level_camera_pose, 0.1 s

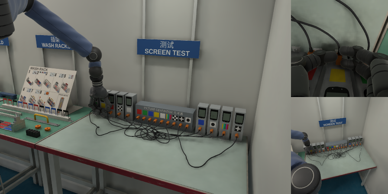R -267 506 1294, 5 99 12, -93 0 37, 4, tips 0 -16 159, 15 8 159, -15 13 160. Base. Camera 543, 0 30 95, 100 -2 0
R433626573505599512407500537004t500500500i500500500m500500500 B500500500

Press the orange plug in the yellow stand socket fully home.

R434627574505599512407500536000t500519488i500487492m500484491
